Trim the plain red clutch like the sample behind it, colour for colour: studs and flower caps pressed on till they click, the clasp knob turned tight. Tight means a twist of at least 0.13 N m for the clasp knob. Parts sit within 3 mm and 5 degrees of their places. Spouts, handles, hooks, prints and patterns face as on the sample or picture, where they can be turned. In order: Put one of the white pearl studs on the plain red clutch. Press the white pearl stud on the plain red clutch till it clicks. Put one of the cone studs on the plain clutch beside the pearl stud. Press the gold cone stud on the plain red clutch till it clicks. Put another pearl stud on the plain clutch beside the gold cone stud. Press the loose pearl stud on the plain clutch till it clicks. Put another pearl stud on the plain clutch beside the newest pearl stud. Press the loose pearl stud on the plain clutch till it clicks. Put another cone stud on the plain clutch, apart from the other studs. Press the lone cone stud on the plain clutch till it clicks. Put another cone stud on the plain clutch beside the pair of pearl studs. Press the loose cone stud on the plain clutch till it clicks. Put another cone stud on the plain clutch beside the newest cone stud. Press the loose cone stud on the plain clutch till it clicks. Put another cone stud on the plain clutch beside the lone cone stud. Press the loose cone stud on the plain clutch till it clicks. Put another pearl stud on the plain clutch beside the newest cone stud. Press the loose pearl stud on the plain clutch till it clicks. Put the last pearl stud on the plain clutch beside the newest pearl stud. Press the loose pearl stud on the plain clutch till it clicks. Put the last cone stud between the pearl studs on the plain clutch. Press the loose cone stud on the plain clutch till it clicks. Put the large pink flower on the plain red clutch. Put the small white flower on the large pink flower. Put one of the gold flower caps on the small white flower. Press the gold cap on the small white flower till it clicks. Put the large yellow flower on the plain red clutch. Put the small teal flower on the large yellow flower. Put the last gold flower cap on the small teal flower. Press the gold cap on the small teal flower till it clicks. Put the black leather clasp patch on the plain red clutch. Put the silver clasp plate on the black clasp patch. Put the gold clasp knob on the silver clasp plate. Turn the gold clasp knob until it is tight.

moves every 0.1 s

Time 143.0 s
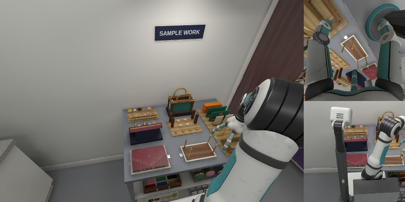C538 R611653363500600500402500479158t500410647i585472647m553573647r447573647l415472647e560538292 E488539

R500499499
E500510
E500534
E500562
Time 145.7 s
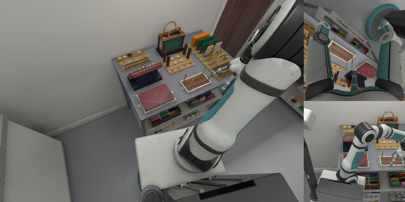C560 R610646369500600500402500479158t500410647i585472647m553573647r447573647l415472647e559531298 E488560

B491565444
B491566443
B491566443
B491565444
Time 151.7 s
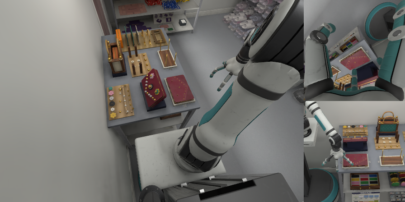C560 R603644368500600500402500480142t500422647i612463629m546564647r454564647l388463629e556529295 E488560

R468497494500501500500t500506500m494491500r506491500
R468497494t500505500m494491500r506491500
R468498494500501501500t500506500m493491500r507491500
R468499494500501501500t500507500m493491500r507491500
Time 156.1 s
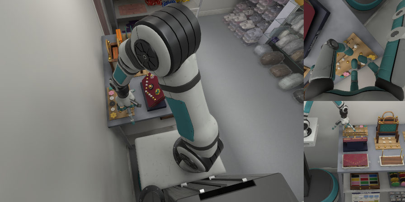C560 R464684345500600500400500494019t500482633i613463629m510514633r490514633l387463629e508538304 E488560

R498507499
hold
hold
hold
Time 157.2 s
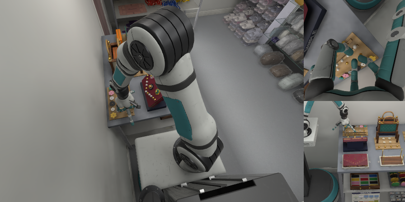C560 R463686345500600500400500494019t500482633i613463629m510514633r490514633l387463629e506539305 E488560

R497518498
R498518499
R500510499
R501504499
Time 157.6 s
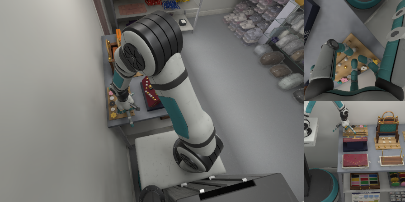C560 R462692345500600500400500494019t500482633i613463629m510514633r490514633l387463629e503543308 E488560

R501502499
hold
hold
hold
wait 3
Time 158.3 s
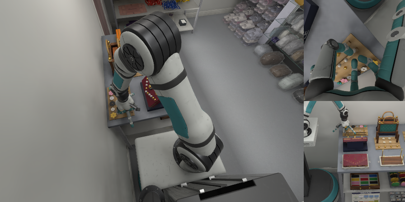C560 R462693345500600500400500494019t500482633i613463629m510514633r490514633l387463629e502543309 E488560

R502504500
R502510500
R501512500
R500510500501501500500
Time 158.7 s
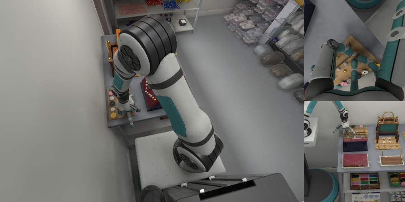C560 R462697345500600500400500495019t500482633i613463629m510514633r490514633l387463629e500545311 E488560

R501508500
R501505500
hold
hold
Rt500502500m499499500r501498500
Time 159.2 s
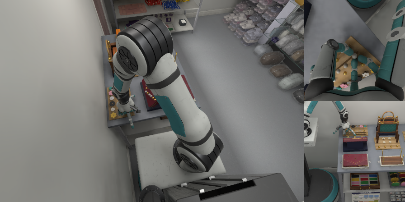C560 R462699345500600500400500495019t500483633i613463629m510514633r490514633l387463629e499547312 E488560

Rt500505500m497496500r503496500
Rt500505500r503496500
Rt500505500m497496500r503496500
Rt500505500m497496500r503496500
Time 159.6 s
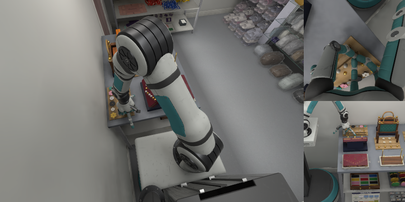C560 R462699345500600500400500495009t500488633i613463629m508510633r493510633l387463629e499547312 E488560

Rt500501499m499499499r501499499
Rt500502498i497501503m498498498r501498498l503501503
Ri495502504l505502504
Rt500502498i495502505m499499498l505502505
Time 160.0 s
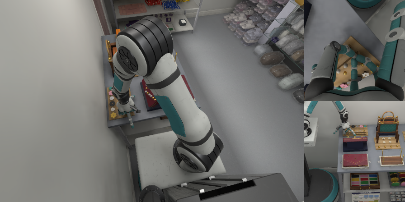C560 R462699345500600500400500495009t500488633i609465632m507510633r493510633l391465632e499547312 E488560

Ri496501504r501499498l504501504
Ri495501504l505501504
Ri498501502l502501502
R501497499
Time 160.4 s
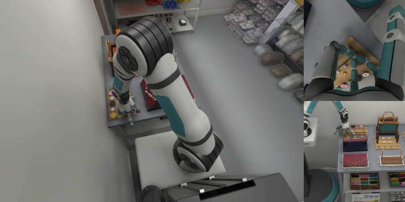C560 R462699345500600500400500495009t500488632i606466635m508510633r492510632l394466635e499547312 E488560

R501495499i499500500l501500500
R501493499i500500499l500500499
R501491499i500500499l500500499
R502484500500499500500i497501502l503501502
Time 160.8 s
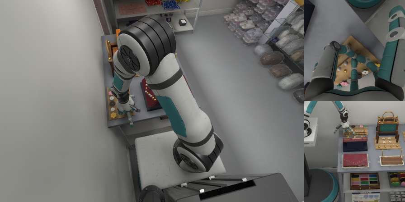C560 R462696345500600500400500495009t500488632i605466635m508510633r492510632l395466635e500545311 E488560

R503475501
R508463503500498500500
R514454506500498500500
R522452511500498500500
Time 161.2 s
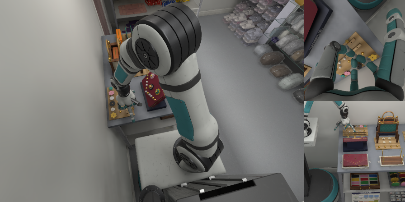C560 R466680347500600501400500492009t500488632i602467638m508510633r492510632l398467638e509537304 E488560

R528455514500497500500
R534460516499497499500
R538465518500498499500
R541471520500498500500
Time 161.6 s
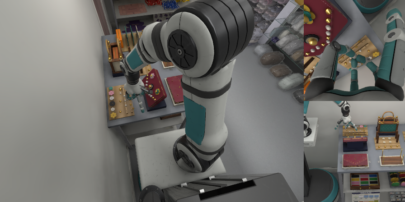C560 R481664355500600500401500489009t500488632i602467638m508510633r492510632l398467638e523530297 E488560

R544475521500497500500
R547480522500497499500
R549485522500498499500
R550491521500498499500
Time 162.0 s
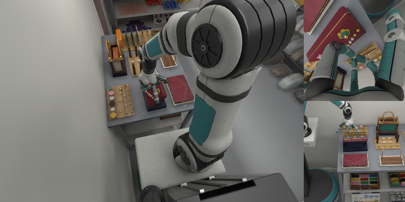C560 R500656364499600500401499485009t500488632i602467638m508510633r492510632l398467638e532528293 E488560

R551495521501497499500
R551500521501497499500
R551505521500498500500
R551510520500498500500
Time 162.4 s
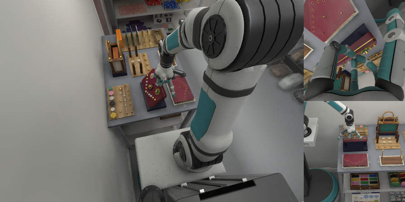C560 R522657374499600500402499481009t500488632i602467638m508510633r492510632l398467638e536528296 E488560

R550514520500497499500
R549517519501497499500r502499500
R547521519501498499500
R546524519501498499500
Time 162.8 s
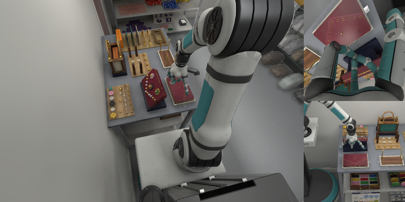C560 R542665382499600500403499477009t500488632i602467638m508510633r493510633l398467638e541532306 E488560

R544527520500497499500
R542529519
R539531519501498499500
R532530516
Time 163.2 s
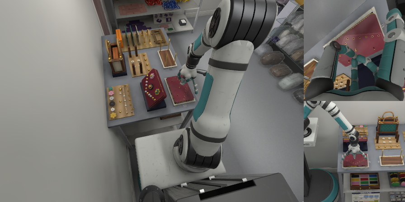C560 R559678390500600500403500474009t500488632i602467638m508510633r493510633l398467638e548539320 E488560

R523526512
R513519506
R506512502
R502506500
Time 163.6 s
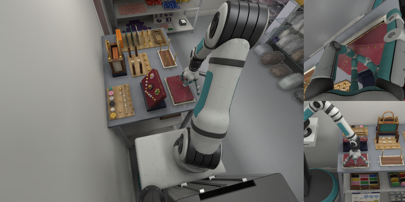C560 R564685393500600500403500474009t500488632i602467638m508510633r493510633l398467638e552545327 E488560

R500502500
hold
Rr502499498
hold
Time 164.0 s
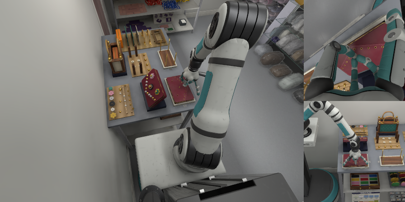C560 R564686393500600500403500474009t500488632i602467638m508510633r493510633l398467638e552546328 E488560

hold
hold
hold
R500500498
hold
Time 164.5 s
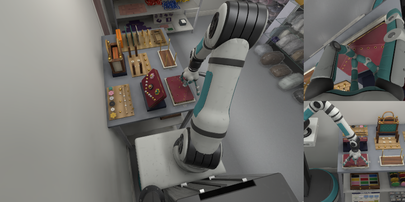C560 R564686393500600500403500474009t500488632i602467638m508510633r493511633l398467638e552546328 E488560

hold
R500499499
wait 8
R500504500
R500510500
R500512500
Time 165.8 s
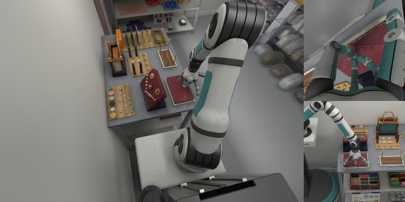C560 R564688393500600500403500474009t500488632i602467638m508510633r493511633l398467638e552547329 E488560

R500510500r501498498
R500506499
R500503499
hold
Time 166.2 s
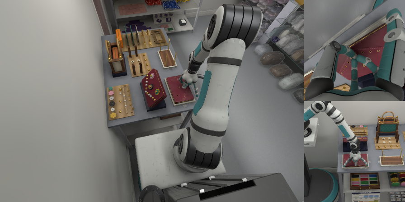C560 R564691393500600500403500474009t500488632i602467638m508510633r493510632l398467638e552548331 E488560

hold
hold
R501501499
R501502499
R501502499
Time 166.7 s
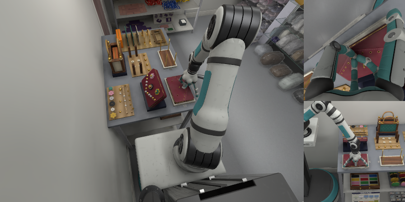C560 R564692394500600500403500474009t500488632i602467638m508510633r493510632l398467638e552549332 E488560

R500501499
R500501499
hold
hold
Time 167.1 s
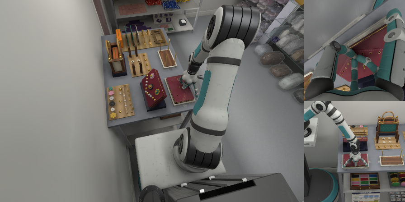C560 R564693393500600500403500474009t500488632i602467638m508510633r493510632l398467638e552549332 E488560

hold
R500500499
Rt500501499m499499499r501499499
R500501499m500499500r500499500
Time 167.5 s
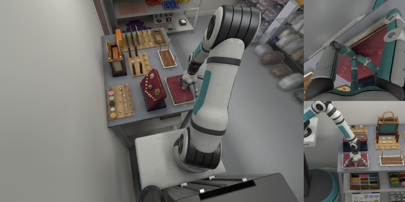C560 R564693393500600500403500474009t500488632i602467638m508510633r493510632l398467638e552549332 E488560

Rt500499500m500501500r500501500
Rr500501500
Rt500499500m501501500r499501500
Rt500499500m501501500r499501500
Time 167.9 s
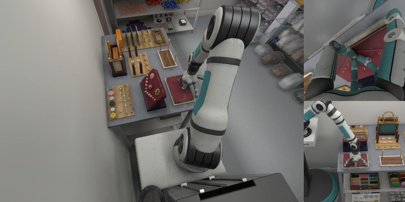C560 R564693393500600500403500474011t500487632i602467638m508511633r492511633l398467638e552550332 E488560

Rt500497500m502503500r498503500
Rt500496500i502499499l498499499
Ri506498495l494498495
Ri508497494r499501500l492497494
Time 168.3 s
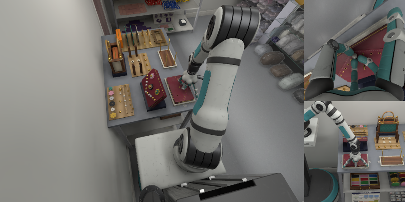C560 R564693393500600500403500474018t500483632i604466636m510514633r490514633l396466636e552550332 E488560

Ri507498494l493498494
Ri505498496l495498496
Ri502499498l498499498
Ri504499496l496499496
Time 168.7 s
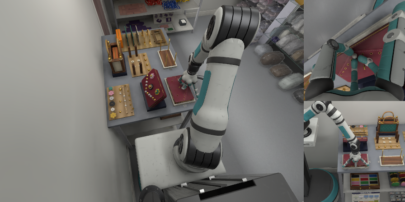C560 R564693393500600500403500474019t500483632i610464631m510514633r490514633l390464631e552550332 E488560

Ri502500498l498500498
Ri502500498l498500498
R500496499i503499497
R500493499
R500491499
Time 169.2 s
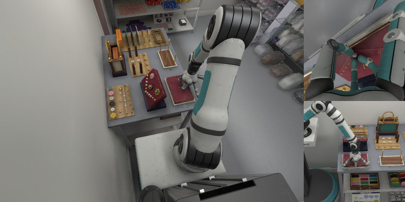C560 R564692393500600500403501474019t500483632i612464630m510514633r490514633l390464632e552549332 E488560

R501492499i502499498
R501495499
hold
hold
Rt500503500m498497500r502497500l498499498
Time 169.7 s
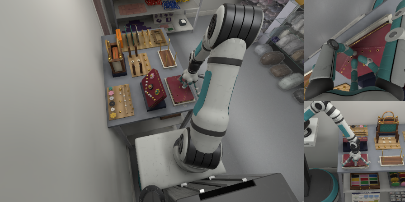C560 R564690393500600500403500474019t500483632i613463629m510514633r490514633l390464632e552548331 E488560

R500499499t500505500m497496500r503496500
Rm497496500r503496500
Rt500505500i499500500m497495500r503496500
Rt500505500m497495500r503496500l498499498
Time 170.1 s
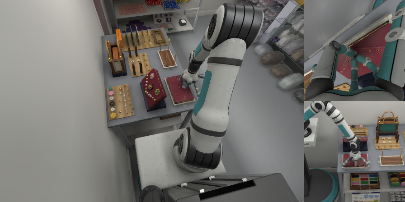C560 R564690393500600500403500474009t500488632i613463629m507510633r493510633l389464631e552548330 E488560

Rt500505500m496495499r503496499
Rt500505500m495495501r504495500
Rt500505500m495495501r505495501
Rt500503498m496497496r503498497
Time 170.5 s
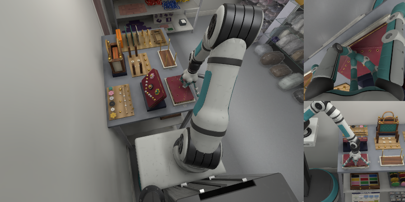C560 R564690393500600500403500474000t500493634i609464633m506505636r494506635l388463630e552548330 E488560

Rt500506495i499501501m494494494r506495494l504502504
R500502499t500504497i497501503m495496497r504498496l507502506
R500504499t500503498i498501502m496496498l506502505
R500506499l503501502
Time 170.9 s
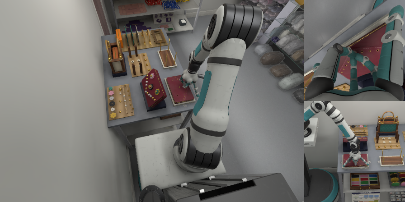C560 R564691394500600500403500474000t500494633i606466636m505504635r493505634l394465635e552548331 E488560

R501510499t500503498m496497498r503498497l501501501
R501512499i501500499l503501502
R501514499t500506496m494495497r505496496
R501517499t500514488m489488490r510489489l502500501
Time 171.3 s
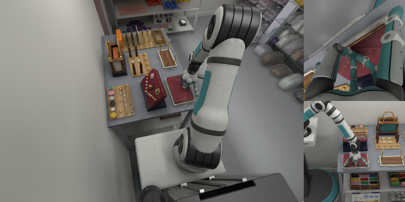C560 R564692394501600501403501474000t500494632i605466636m506504632r493505632l397467637e553549333 E488560

R501519499499500501500t500520481i499500500m485483483r514484482l504501503
R501520500t500521480i499500501m484482482r515484481l506502504
R502520499t500520483i498500501m485483485r514485484l506502504
Rt500518485m486484487r513486486l505502503
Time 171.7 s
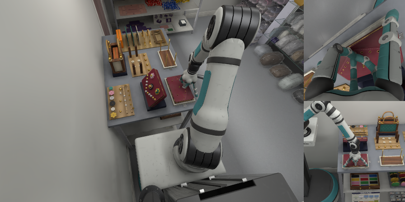C559 R564692395500600501403500474000t500495630i601467639m506504631r494504631l402468641e553549334 E488560

Rl504501502
Rl503501502
R501516499t500515487i503500498m487486489r511488488l501500500
R501509499t500504495i510497492m494495496r505497495l492498495
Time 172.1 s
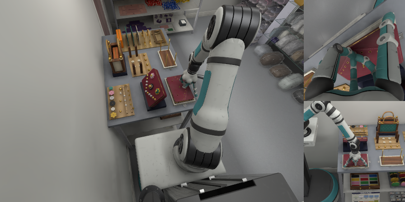C560 R564692395500600501403500474000t500495630i597468642m505504631r494504631l406469643e553549333 E488560

R501501499t500491500i515496489m502507500r498507500l485495489
R501494499t500487502i515495488m505511501r495511502l485495489
R501488499m505511502l489496491
R501487498l494498495
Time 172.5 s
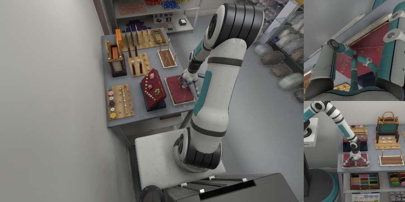C560 R563689393500600500403500474018t500483632i611464631m510514632r490513632l389464631e552548330 E488560

R501490498m502502501
R500494499
R500497499
hold
hold
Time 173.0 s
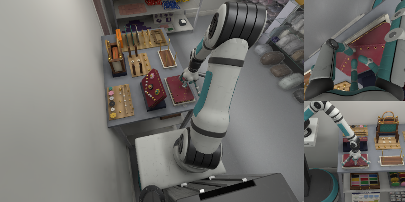C560 R564687393500600500403500474021t500482632i613463630m511515633r489515633l387463629e552546329 E488560

hold
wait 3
R498489499t500501500m499499500r501499500
R495479498
R485469495
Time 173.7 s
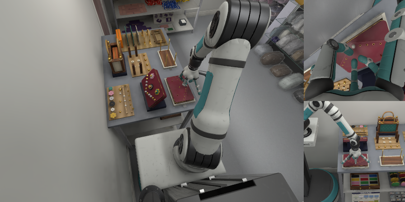C560 R562681393500600500403500474019t500483632i613463630m510514633r490514633l387463629e551544326 E488560

R474464492
R463464490
R457468488
R453473487
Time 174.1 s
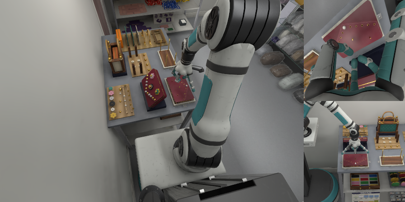C560 R546667389500600500403500474018t500483632i613463630m510514633r490514633l387463629e544536315 E488560

R452476486
R450480486
R449484486
R448488486
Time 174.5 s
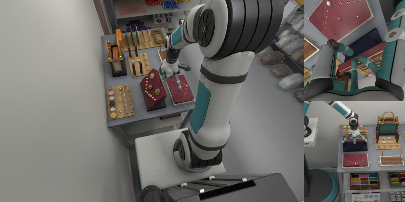C560 R524659383500600500403501474018t500483632i613463630m510514633r490514633l387463629e537532306 E488560

R448491486
R448494485
R447498486
R447503486
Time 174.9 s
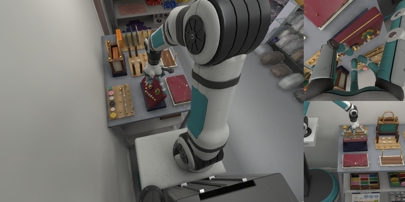C560 R501657377501600500403501474018t500483632i613463630m510514633r490514633l387463629e531531303 E488560

R448508486
R450513486
R452519487
R455526487
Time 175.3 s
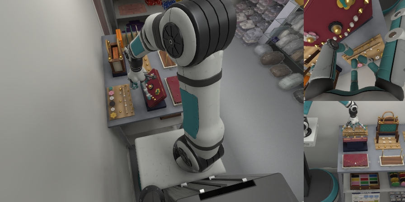C560 R479664371501600500403501474018t500483632i613463630m510514633r490514633l387463629e522534306 E488560

R459532489
R466539490
R472543492
R482543494
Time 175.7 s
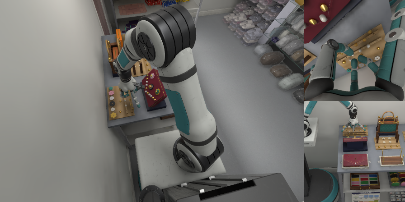C560 R465682368501600500403500474018t500483632i613463630m510514633r490514633l387463629e510542313 E488560

R490538497
R496527498
R499515499
R501506499
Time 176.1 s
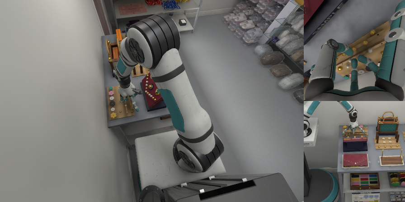C560 R463692367500600500403500474018t500483632i613463630m510514633r490514633l387463629e503549319 E488560

R502503499
hold
hold
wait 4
R502498500
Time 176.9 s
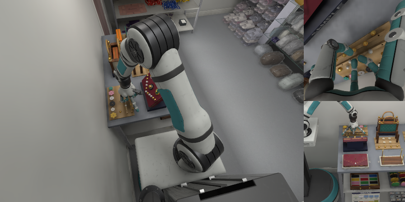C560 R463693367500600500403500474018t500483632i613463630m510514633r490514633l387463629e503549319 E488560

hold
hold
hold
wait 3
R501505499
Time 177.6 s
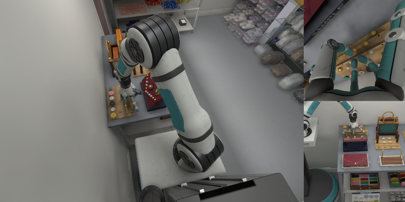C560 R463693367500600500403500474018t500483632i613463630m510514633r490514633l387463629e503549319 E488560

R501510499
R501512499
R501510499
R501508499
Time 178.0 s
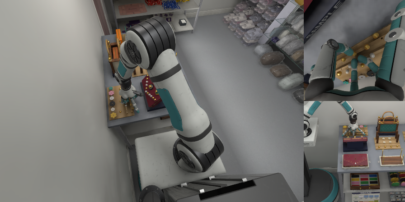C560 R464698367500600500403500474018t500483632i613463630m510514633r490514633l387463629e502552321 E488560

R501504499
R501502499
R501500499
hold
Rt500501500m499498500r501498500
